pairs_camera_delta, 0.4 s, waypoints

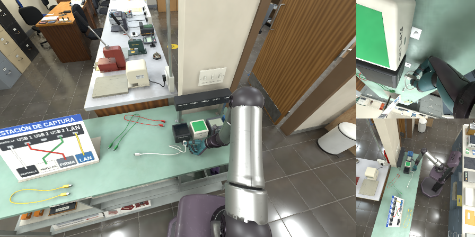R 48 162 891, -99 -6 15, 7 69 72, 0, tips 15 36 124, 17 55 126, 7 45 63, -10 43 56, -22 42 51. Base. Camera 1684, 0 -64 -77

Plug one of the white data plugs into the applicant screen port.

position x=+0 y=-1 z=+3 rotation rx=-0.5 ry=-1.8 rz=-1.3 thumb thumb_x=+5 thumb_y=+28 thumb_z=-12 index index_x=+4 index_y=-26 index_z=-14 middle middle_x=+0 middle_y=+0 middle_z=+0 ring ring_x=+0 ring_y=-1 ring_z=+0 little little_x=+0 little_y=+0 little_z=+0 | base forward=+0 left=+1 turn_left=+0.0
